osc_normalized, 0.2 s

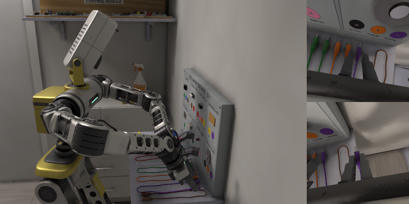R 543 -209 74, 56 13 -82, 23 -97 0, 11. L 534 -82 53, 55 14 -82, 24 -97 0, 20. Base. Camera 492 -1059 685, -11 94 -32, 99 12 1

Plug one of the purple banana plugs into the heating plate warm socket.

[-0.002, -0.016, 0.009, 0.000, 0.000, 0.000, 1.00, 0.005, -0.013, 0.005, 0.000, 0.000, 0.000, 0.63, 0.000, 0.000, 0.000]
